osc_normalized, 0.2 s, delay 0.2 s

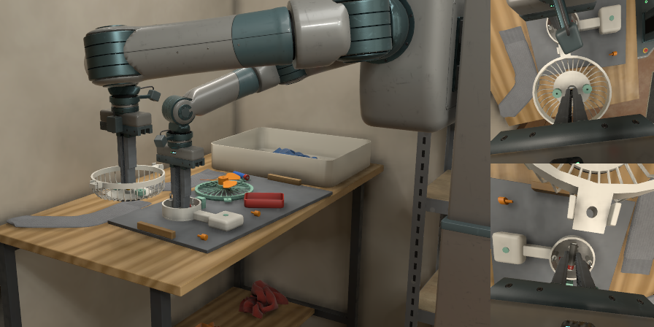R 648 48 33, 0 0 -100, 100 -5 0, 17. L 658 231 148, 0 1 -100, -100 5 0, 5. Base. Camera -400 1298 569, 54 -80 -25, -83 -56 0

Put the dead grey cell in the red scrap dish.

[-0.003, 0.000, 0.067, 0.000, 0.000, 0.000, 1.00, 0.000, 0.000, 0.000, 0.000, 0.000, 0.000, 1.00, 0.000, 0.000, 0.000]
